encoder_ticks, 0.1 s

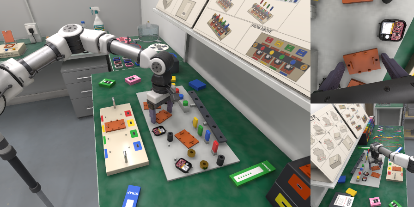R joints -44 104 97 92 77 82 17, 792 -18 22, 1 0 -100, -89 -45 -1, 84. Torso joints 573. Base. Camera 601 -566 506, 23 77 -59, 95 -30 -2
1552,3229,3157,3092,2922,2983,2241,84,573,0,0,2048

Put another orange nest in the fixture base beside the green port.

1552,3229,3157,3092,2922,2984,2241,66,573,0,0,2048
